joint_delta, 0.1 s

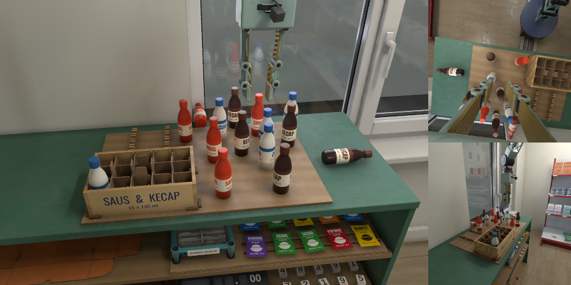R joints 33 44 93 1 45 -34, 730 -444 262, -1 2 -100, 0 100 2, 42. Torso joints 225. Base. Camera -77 -256 647, 83 -7 -55, -10 -99 -2

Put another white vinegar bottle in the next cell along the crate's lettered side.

R512537485488464497500 B500500500
